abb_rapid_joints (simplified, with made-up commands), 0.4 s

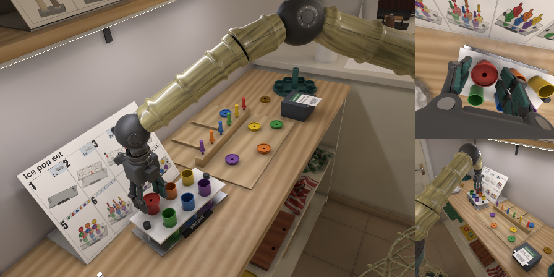R joints 116 -12 31 58 -26 -62 61, 898 158 966, 1 0 -100, -40 -92 0, 61. Torso joints 646. Base. Camera 493 711 1616, 29 -76 -58, -95 -30 -8
MoveAbsJ [116.4,-11.7,31.4,58.3,-26.5,-62.3,61.1], v10, fine, tool0;
g_MoveTo 61.3;
Set_torso [645.9];
Set_base [0.0,0.0,0.0];

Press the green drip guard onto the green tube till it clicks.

MoveAbsJ [118.3,-11.1,31.7,59.6,-26.0,-62.9,61.0], v30, fine, tool0;
